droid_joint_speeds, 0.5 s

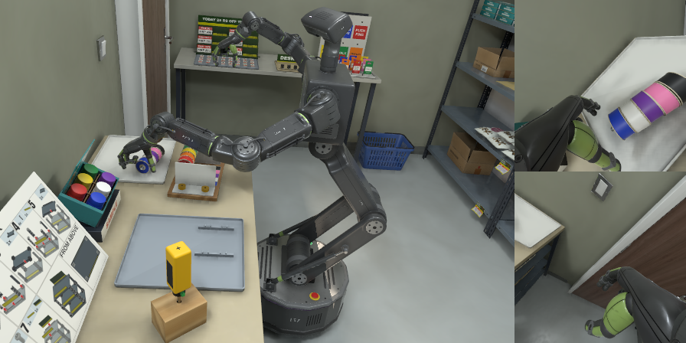R joints 109 74 -79 114 84 -86 41, 448 -328 1123, -1 1 -100, 100 0 -1, 64, tips 15 7 125, 23 86 126, 7 86 125, -10 41 65, -22 39 59. L joints 64 37 -51 65 55 -63 11, 666 294 897, 0 -1 -100, -99 14 0, 94, tips 17 9 124, 22 -104 125, 6 -97 126, -10 -40 66, -22 -39 59. Torso joints 397. Base. Camera 225 1537 1652, 1 -87 -50, -99 -7 9

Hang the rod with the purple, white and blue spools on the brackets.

[0.00, 0.00, 0.00, 0.00, 0.00, 0.00, 0.00, 0.33, 0.000, 0.000, 0.000, 0.000, 0.000, 0.000, 0.000, 0.000, 0.000, 0.000, 0.000, 0.000, 0.000, 0.000, 0.000, 0.06, 0.00, 0.01, 0.06, 0.00, -0.09, 0.04, 0.21, -0.002, -0.029, 0.000, 0.000, 0.026, 0.001, 0.000, 0.022, 0.000, 0.000, 0.000, 0.000, 0.000, 0.000, 0.000, 0.000, 0.000, 0.000, 0.000]
